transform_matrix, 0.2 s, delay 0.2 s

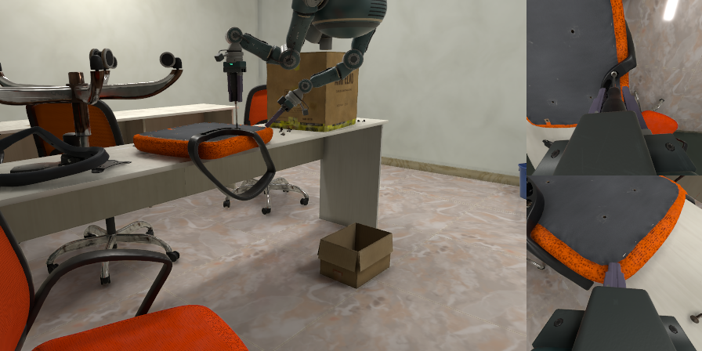R 305 131 832, 46 53 -71, 76 -65 0, 0. L 240 356 960, 0 0 -100, -97 -25 0, 30. Camera -1031 1351 1075, 72 -64 -25, -67 -74 -1
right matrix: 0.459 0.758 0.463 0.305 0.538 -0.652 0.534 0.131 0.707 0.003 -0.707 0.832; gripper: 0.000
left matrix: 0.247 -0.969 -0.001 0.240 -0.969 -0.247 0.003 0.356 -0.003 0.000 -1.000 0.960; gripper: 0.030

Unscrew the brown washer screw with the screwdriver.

right matrix: 0.468 0.757 0.455 0.304 0.548 -0.653 0.523 0.131 0.694 0.004 -0.720 0.822
left matrix: 0.222 -0.975 0.000 0.240 -0.975 -0.222 0.003 0.360 -0.003 -0.001 -1.000 0.958; gripper: 0.000
